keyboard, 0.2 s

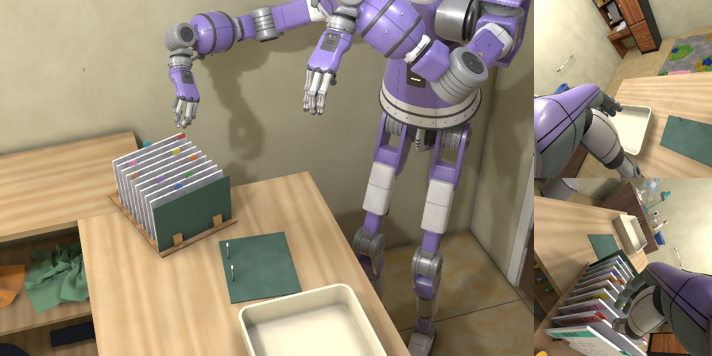R -274 1166 1726, -36 90 -24, 50 -3 -87, 13, tips 15 33 124, 23 61 125, 7 61 125, -10 40 67. L 85 903 1425, 0 100 0, 49 0 87, 96, tips 15 12 123, 21 -106 124, 4 -106 125, -13 -107 122. Base. Camera 1378, -2 62 78, 100 4 0

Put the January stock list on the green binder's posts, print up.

R> f3 s1 i1 q4 j1
